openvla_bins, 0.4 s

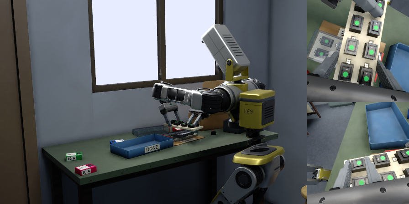R 211 120 1997, -53 68 -51, -75 -9 65, 30. L 123 119 2096, 37 91 -17, -66 14 -73, 83. Base. Camera 557, -3 -99 -16

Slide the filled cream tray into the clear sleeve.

128 128 128 128 128 128 104 128 128 128 128 128 128 177 128 128 128
